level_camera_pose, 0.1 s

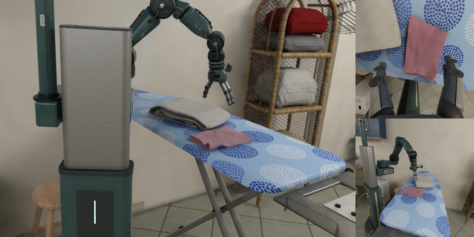R 177 323 1386, 13 98 15, 75 0 -66, 106, tips 0 -64 122, 10 62 124, -10 63 124. Camera 1385, 2 29 96, 100 -6 0
R544581597513598515575500434106t500500500i500500500m500500500

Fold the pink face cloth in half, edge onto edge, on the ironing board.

R544582595512598514576500435101t500508500i500492500m500492500
